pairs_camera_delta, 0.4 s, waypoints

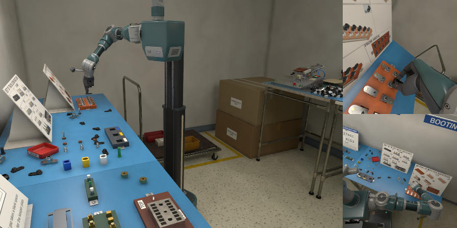R -597 -158 1826, -1 96 29, -40 -27 87, 0, tips 15 36 124, 16 58 125, 7 45 63, -10 42 56, -22 41 51. Base. Camera 1389, 1 -95 -30

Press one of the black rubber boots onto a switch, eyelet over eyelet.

position x=+0 y=+3 z=+0 rotation rx=+0.0 ry=+0.1 rz=+0.1 grip=-1 thumb thumb_x=+1 thumb_y=+11 thumb_z=-4 index index_x=+1 index_y=-10 index_z=-3 ring ring_x=+0 ring_y=+0 ring_z=+0 little little_x=+1 little_y=-1 little_z=+1 | base forward=+0 left=+0 turn_left=+0.0
